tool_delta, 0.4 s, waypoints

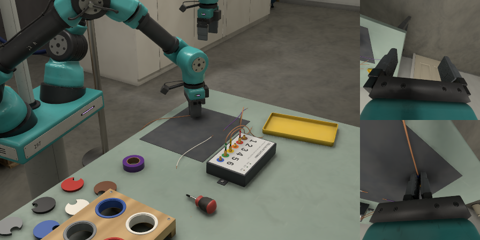R 40 671 1315, 3 100 1, -21 0 98, 8. L 100 482 1624, 0 100 0, 43 0 90, 94. Camera 684, -1 47 88, 100 2 0

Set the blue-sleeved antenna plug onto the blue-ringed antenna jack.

R510464461494488522492
